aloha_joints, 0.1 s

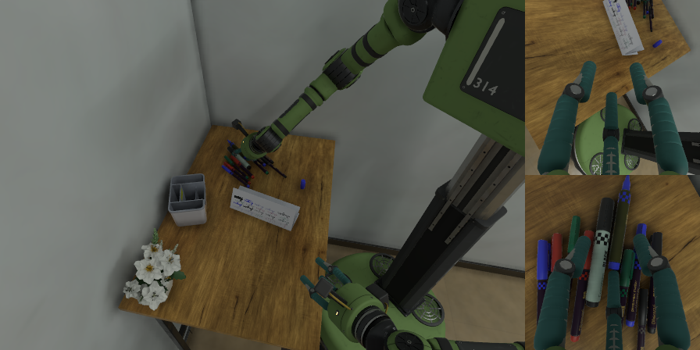R joints -11 42 -13 71 -5 -62 -115, 281 -598 37, 4 -68 -73, -68 -56 48, 52. L joints 27 24 -51 79 -82 56 -23, 419 -45 189, -8 -88 -46, -55 -35 76, 42. Torso joints 909. Camera 664 133 799, -37 -57 -73, -84 55 -1
[0.465, 0.412, -0.884, 1.375, -1.426, 0.982, -0.398, 0.41, -0.192, 0.725, -0.230, 1.244, -0.089, -1.082, -2.003, 0.51, 0.909]

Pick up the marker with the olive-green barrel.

[0.464, 0.413, -0.884, 1.376, -1.425, 0.982, -0.398, 0.41, -0.197, 0.761, -0.215, 1.233, -0.048, -1.057, -2.026, 0.51, 0.909]
